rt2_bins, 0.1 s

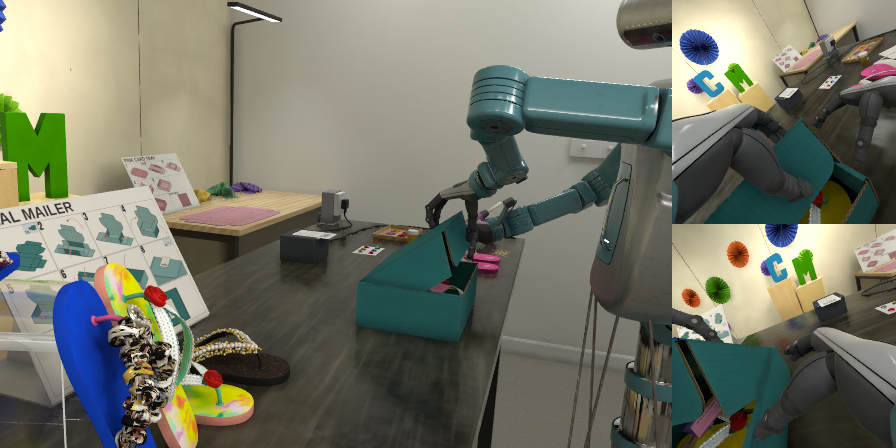R 466 -163 1011, 24 89 -40, 97 -26 0, 96, tips 10 -11 122, 21 105 124, 4 106 125. L 448 -71 1082, 13 -23 -96, -92 33 -21, 75, tips 16 -2 125, 21 -92 125, 4 -91 125. Base. Camera 238 1280 1337, 34 -92 -19, -94 -35 4

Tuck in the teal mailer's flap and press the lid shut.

0 136 126 128 122 129 139 0 130 128 128 128 128 128 128 128 128 128 128 128 128 128 128 98 130 127 128 128 130 128 128 130 128 128 128 128
